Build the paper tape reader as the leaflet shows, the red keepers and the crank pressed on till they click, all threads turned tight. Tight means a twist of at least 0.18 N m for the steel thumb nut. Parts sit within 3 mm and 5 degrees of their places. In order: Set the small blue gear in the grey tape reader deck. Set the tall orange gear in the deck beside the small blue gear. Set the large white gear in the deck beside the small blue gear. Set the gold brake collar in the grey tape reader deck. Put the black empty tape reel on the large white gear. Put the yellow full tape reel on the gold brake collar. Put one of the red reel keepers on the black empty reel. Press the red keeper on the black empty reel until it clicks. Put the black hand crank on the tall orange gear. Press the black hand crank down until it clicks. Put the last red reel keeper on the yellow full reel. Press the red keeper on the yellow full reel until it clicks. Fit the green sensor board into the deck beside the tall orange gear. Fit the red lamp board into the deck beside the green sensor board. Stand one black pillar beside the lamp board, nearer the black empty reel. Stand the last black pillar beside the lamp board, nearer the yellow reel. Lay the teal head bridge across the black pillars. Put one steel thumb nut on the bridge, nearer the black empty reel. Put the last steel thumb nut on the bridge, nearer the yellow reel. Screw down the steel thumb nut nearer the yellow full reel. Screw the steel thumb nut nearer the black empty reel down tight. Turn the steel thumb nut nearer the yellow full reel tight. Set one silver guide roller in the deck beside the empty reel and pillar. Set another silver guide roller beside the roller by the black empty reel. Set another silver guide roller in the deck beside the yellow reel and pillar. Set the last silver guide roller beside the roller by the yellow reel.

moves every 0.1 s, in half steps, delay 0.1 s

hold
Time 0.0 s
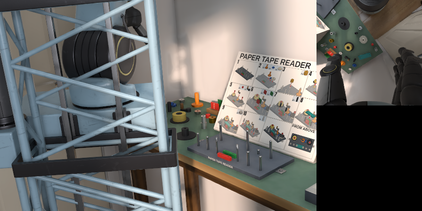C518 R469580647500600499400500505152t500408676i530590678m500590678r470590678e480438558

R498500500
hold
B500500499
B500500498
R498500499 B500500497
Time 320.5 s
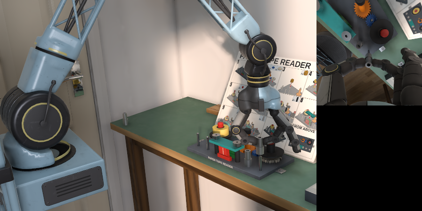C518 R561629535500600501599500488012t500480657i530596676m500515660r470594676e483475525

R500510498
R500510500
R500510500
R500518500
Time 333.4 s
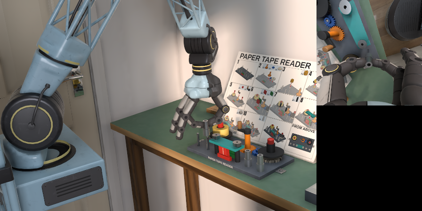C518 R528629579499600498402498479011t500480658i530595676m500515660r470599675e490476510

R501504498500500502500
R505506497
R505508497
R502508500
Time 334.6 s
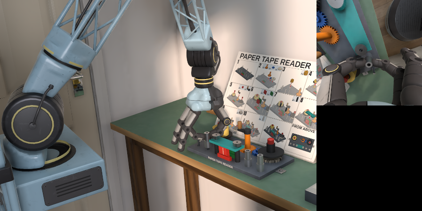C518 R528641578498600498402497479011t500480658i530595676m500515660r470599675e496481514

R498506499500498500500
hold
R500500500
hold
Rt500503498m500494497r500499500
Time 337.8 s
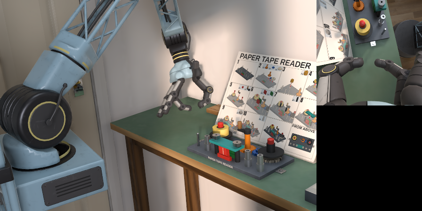C518 R525628622518588455408499461028t500473658i530624657m500524660r470624657e490498558

R574522591494496493500
R581522585
R584522580
R587520573
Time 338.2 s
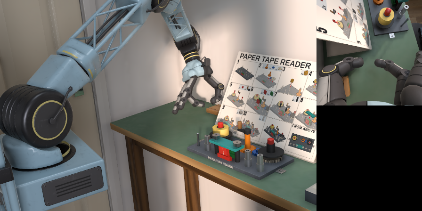C518 R539633641521585451409499459028t500473658i530624657m500524660r470624657e493518575

R575520559
R561522544
R539518525
hold
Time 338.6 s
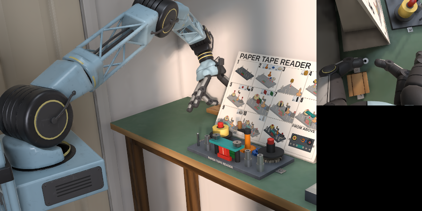C518 R553637652521585451409499459028t500473658i530624657m500524660r470624657e494538585

hold
R502498500
hold
hold
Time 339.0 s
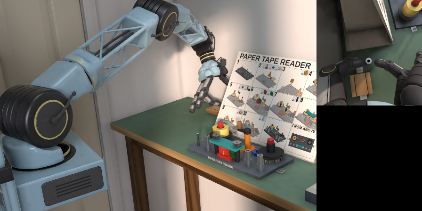C518 R554637653522585452409500459028t500473658i530624657m500524660r470624657e495541586

R503512497
R505528495500500498500
R504538493
R501534498
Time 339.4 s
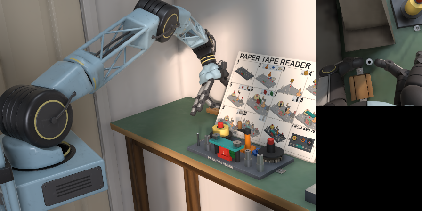C518 R555641652522585452409500459028t500473658i530624657m500524660r470624657e495542586

R500522498
hold
hold
Rt500501500m500499500
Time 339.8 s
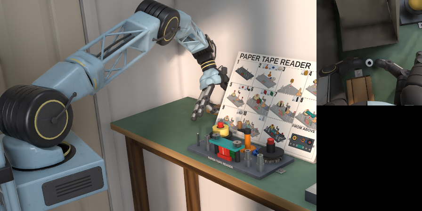C518 R555645652522585452409500459028t500473658i530624657m500524660r470624657e495544587

Rt500504500m500496500
Rt500505500m500495500
Rm500495500
Rt500504500m500495500
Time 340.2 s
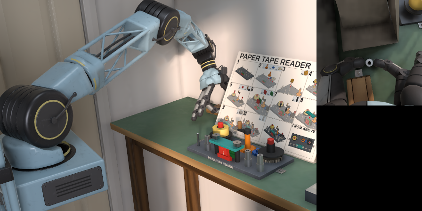C518 R555645652522585452409501459021t500477658i530624657m500520660r470624657e495544587

Rt500503500m500495500
Rt500503500
Rt500504500
Rt500500499m500498499
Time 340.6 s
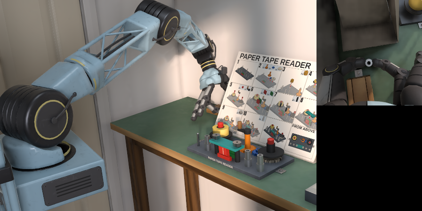C518 R555645652522585452409501459014t500479658i530624657m500516661r470624657e495544587

Rt500501498i500495504m500495497r500496504
Rt500503497i500493506m500492495r500493506
Ri500493506r500493506
Rt500505498i500492506m500493497r500492506
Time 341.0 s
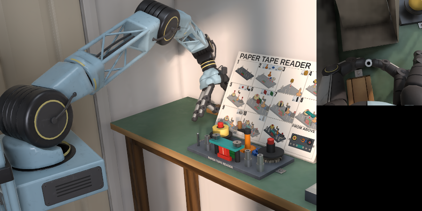C518 R555645652522585452409501459012t500480657i530620661m500515659r470620661e495544587

Ri500492506r500492506
Ri500492506r500492506
Ri500492505m500493497r500492505
R492488494i500492505r500492505
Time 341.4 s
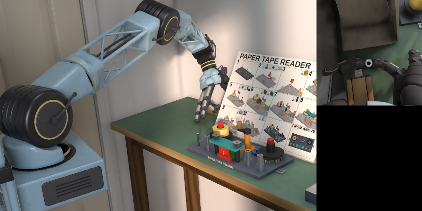C518 R555645652522585452409501459011t500480657i530611668m500515660r470611668e495544587

R480474485i500492505r500494504
R459462469500496500500i500492505r500493504e500428469
R441462453500492500500
R431464439500488502500i500497501r500498501
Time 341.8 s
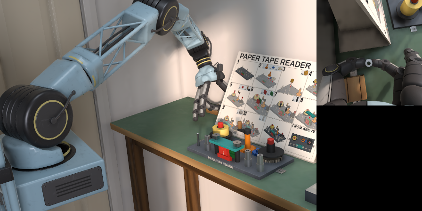C518 R549640648524585452410501457011t500480658i530601674m500515660r470603673e495536583

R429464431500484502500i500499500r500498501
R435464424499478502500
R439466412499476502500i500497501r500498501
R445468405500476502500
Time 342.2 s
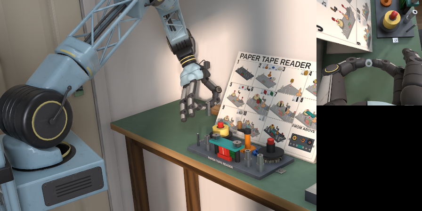C518 R536633633530585456417501445011t500480658i530599675m500515660r470600674e492513572

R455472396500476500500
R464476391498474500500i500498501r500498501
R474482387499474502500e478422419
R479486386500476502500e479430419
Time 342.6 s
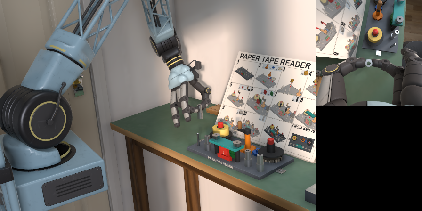C518 R527628612539584463429502430011t500480658i530596676m500515660r470599675e485493557

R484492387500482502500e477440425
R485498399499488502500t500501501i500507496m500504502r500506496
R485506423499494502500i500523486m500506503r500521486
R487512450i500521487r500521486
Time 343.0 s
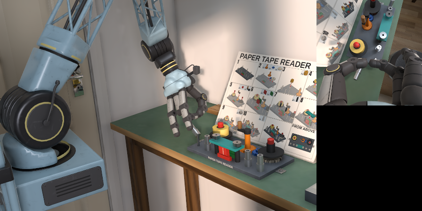C518 R524627591543585468438502422004t500483657i530598675m500511658r470601674e480480541

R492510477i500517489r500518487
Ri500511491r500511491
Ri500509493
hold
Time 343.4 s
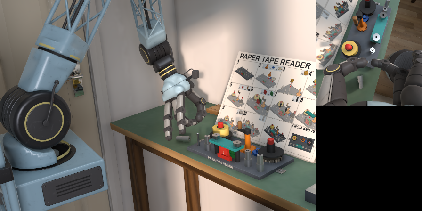C518 R522628586542585468438501422009t500483658i530620660m500515660r470622659e479478539

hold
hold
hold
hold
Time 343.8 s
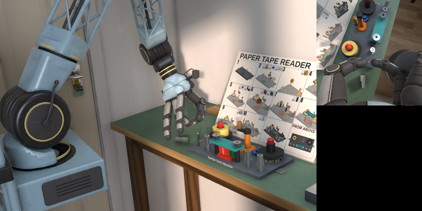C518 R523628586542585468438501422009t500483658i530625657m500515660r470624657e479478539

hold
hold
R488512517491498496500t500497500m500503500
R476526535484496494500t500494500m500507500
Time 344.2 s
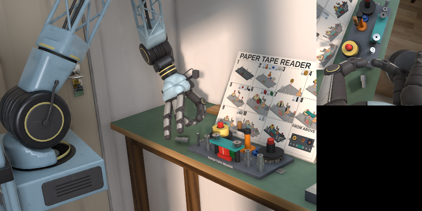C518 R523628586542585468438501422009t500483658i530625657m500515660r470624657e479478539

R465540548479494491500t500491500m500509500
R462542545477496489500
R459544543477496489500
R462544545479496489500
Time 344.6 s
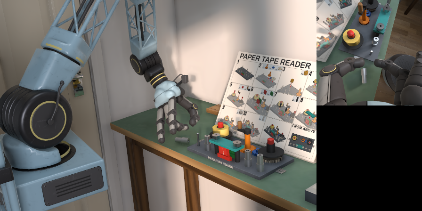C518 R516636595548576457440493420025t500475658i530625657m500523660r470624657e480488554

R466540537485496489500
R472534530490498492500
R484520518
hold
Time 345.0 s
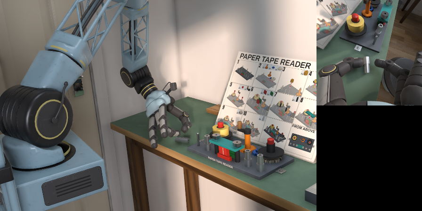C518 R510643602553569451441488420027t500474658i530625657m500524660r470624657e479500570

hold
hold
R500514500
R500528500
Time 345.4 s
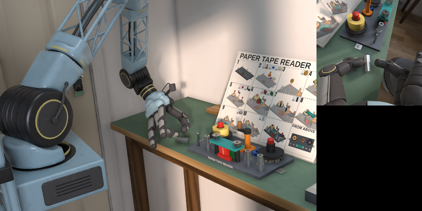C518 R509644603553568450441488420027t500474658i530625657m500524660r470624657e479501572

R500534500
R500526500
R500512500500498502500
R500504500
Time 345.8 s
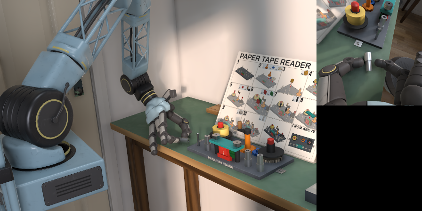C518 R509650603553568450441488420027t500474658i530625657m500524660r470624657e480505575

hold
Rt500503500m500498500
Rt500506500m500495500
hold
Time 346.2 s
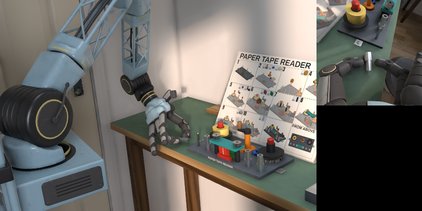C518 R509650603553569451442488420026t500475658i530625657m500523660r470624657e480505575

Rm500495500
Rt500503500m500495500
Rm500495500
Rt500503500m500495500
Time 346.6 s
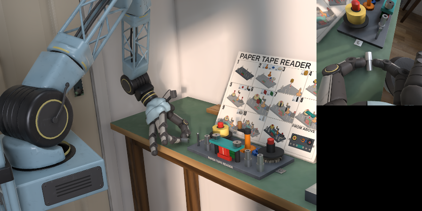C518 R509650603553569451442488420015t500479658i530625657m500517660r470624657e480505574

Rt500501500m500499500
Rt500501499i500498502m500497498r500499502
Rt500502498i500493506m500495497r500495505
Rr500493506
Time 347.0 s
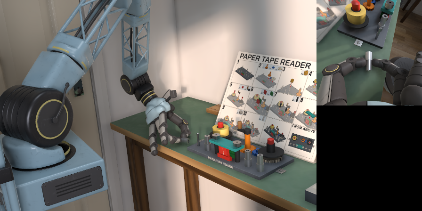C518 R509650603553569451442488420013t500480658i530624657m500516660r470624657e480505574

Rt500503498i500493506m500494497r500493506
Ri500492506r500492506
Ri500492506r500492506
Rr500492506
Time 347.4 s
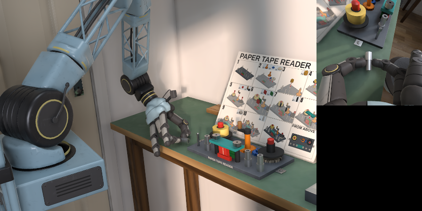C518 R509650603553569451442488420013t500480658i530615665m500516660r470616665e480505574

R500498500500502500500i500494504r500492505
R502484500502508501500
R504470499503514505500
R505470497507524511500i500497502r500496502
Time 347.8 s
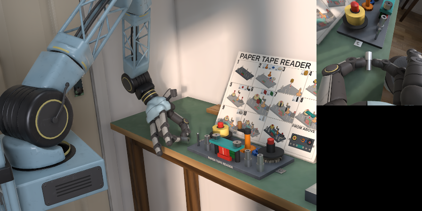C518 R509648603551570450439488422013t500479658i530608670m500516660r470606671e480505574

R506480499509530512500i500497502r500495503
R506486500512534514500
R506488499514534513500
R507488496513536511500
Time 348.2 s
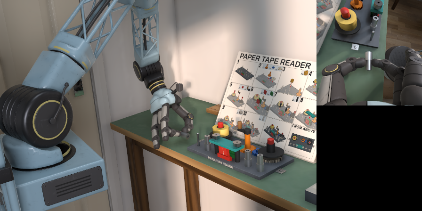C518 R510644603534577446425487435013t500479658i530605672m500516660r470602673e484502568

R507488496513536511500
R506488499515534511500
R507488496517534508500e532490455
R507488494517534508500e530490455
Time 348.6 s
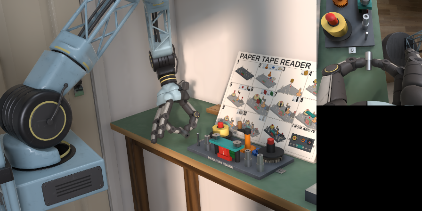C518 R510642602515584448412487454013t500479658i530605672m500516660r470601674e490500560

R507488494517534508500
R507490494516534506500
R505490495516536506500
R505490495518536506500
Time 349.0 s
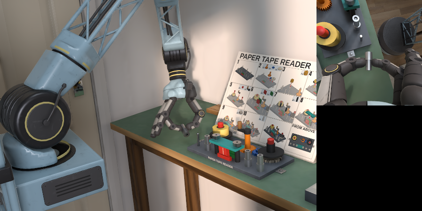C518 R511640601499590456404487475013t500479658i530605672m500516660r470601674e495497552

R506488492519534503500
R504488493519534501500
R504488493517534502500
R504488493516534500500
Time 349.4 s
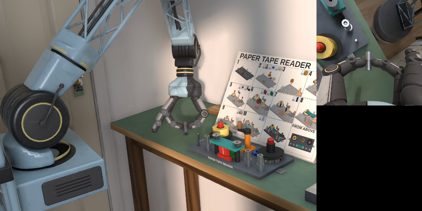C518 R512638600488595470401487498013t500479658i530605672m500516660r470601674e497493542

R506490490518534499500
R504490491518536498500
R504490491518536498500
R504490493517534496500
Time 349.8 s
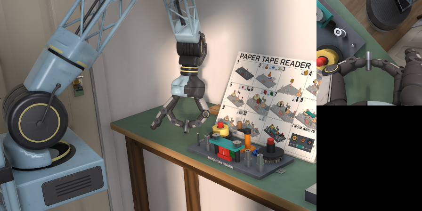C518 R513636599484598485403487521013t500479658i530605672m500516660r470601674e496488534

R504490491517534494500
R504490493517534494500
R502490491516534492500
R504490491516534492500
